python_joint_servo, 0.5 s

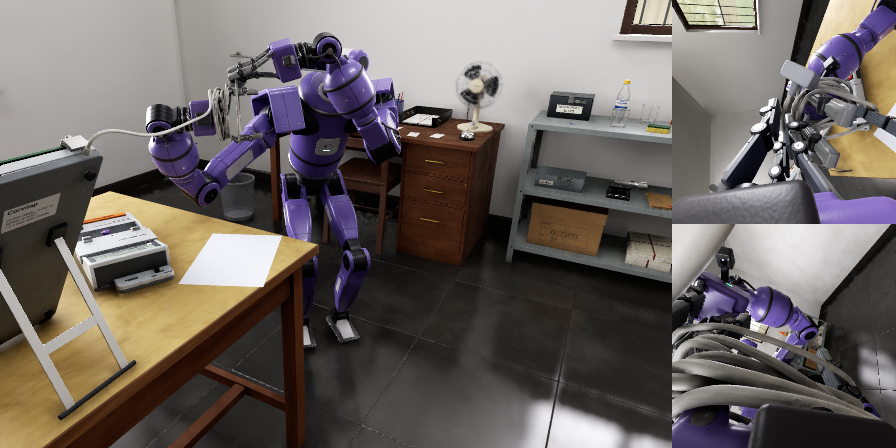R joints 55 57 45 97 138 -94 46, 499 -313 1124, 12 99 5, 17 3 -98, 100. L joints 120 8 -17 87 78 -75 -87, 488 -358 1223, -13 -95 -27, -13 29 -95, 2. Torso joints 252. Camera 1815 -474 1376, -88 26 -40, 28 96 1
right.servo_j([0.963, 0.997, 0.789, 1.700, 2.404, -1.635, 0.797])
right.gripper.move(0.100)
left.servo_j([2.099, 0.138, -0.295, 1.517, 1.361, -1.302, -1.522])
left.gripper.move(0.002)
torso.move(0.252)

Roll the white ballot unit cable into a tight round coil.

right.servo_j([0.959, 0.995, 0.787, 1.716, 2.372, -1.618, 0.783])
right.gripper.move(0.108)
left.servo_j([2.062, 0.146, -0.291, 1.550, 1.376, -1.288, -1.618])
left.gripper.move(0.000)
